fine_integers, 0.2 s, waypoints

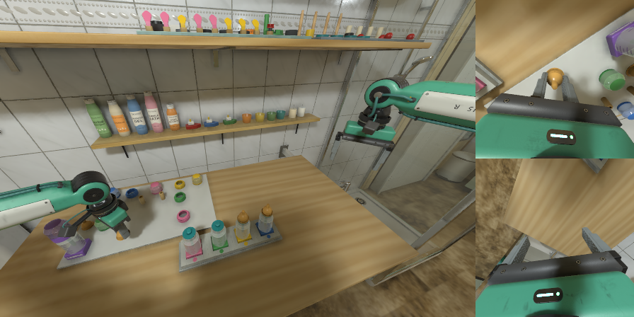R 581 -362 1168, 0 0 -100, 47 88 0, 110. L 445 405 951, 0 1 -100, 42 91 1, 30. Base. Camera 143 3 1459, 83 2 -55, 3 -100 0
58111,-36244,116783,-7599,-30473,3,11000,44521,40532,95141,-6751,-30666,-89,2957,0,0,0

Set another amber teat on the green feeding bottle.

58067,-36242,116808,-7596,-30470,-10,11000,44665,35652,97151,-5135,-30964,-81,1981,23,-4,2
